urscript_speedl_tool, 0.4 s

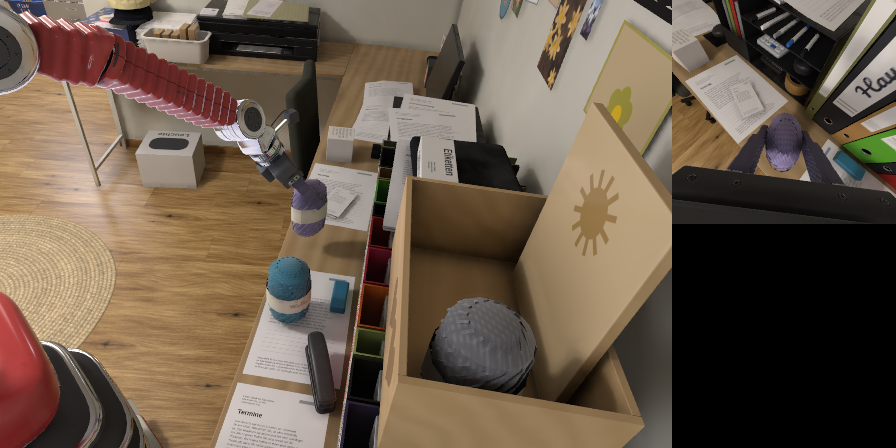R -11 625 857, 53 80 27, 46 -1 -89, 57. Camera 781, 5 64 77, 100 -7 0

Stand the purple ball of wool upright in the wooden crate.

speedl(in_tool([0.068, 0.115, -0.180, -0.10, 0.01, 0.16]), a=5)
rq_move(150)
